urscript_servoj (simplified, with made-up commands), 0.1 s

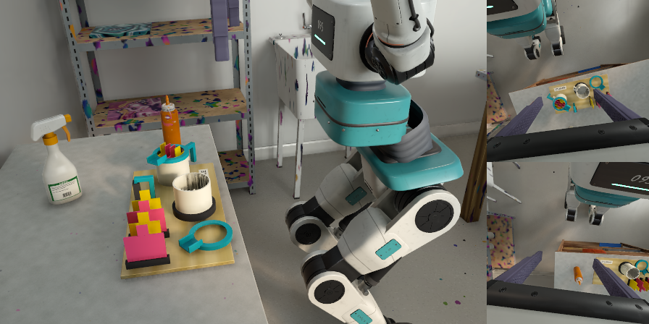R joints 148 32 -108 99 -41 98 -117, 348 -131 1048, 0 0 -100, 0 100 0, 128. L joints 151 35 -121 93 137 -99 47, 394 198 1051, 0 0 -100, 0 100 0, 128. Torso joints 198. Base. Camera 420 1036 1239, -6 -88 -47, -99 9 -4
right: servoj([2.5764, 0.5545, -1.8880, 1.7292, -0.7125, 1.7085, -2.0464])
right: rq_move(0)
left: servoj([2.6385, 0.6143, -2.1056, 1.6174, 2.3928, -1.7261, 0.8274])
left: rq_move(0)
set_torso([0.198])
set_base([0.000, 0.000, 0.0000])

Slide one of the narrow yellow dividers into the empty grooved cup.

right: servoj([2.5760, 0.5539, -1.8881, 1.7283, -0.7125, 1.7087, -2.0466])
left: servoj([2.6069, 0.6317, -2.0985, 1.6201, 2.3608, -1.7190, 0.7531])
left: rq_move(80)
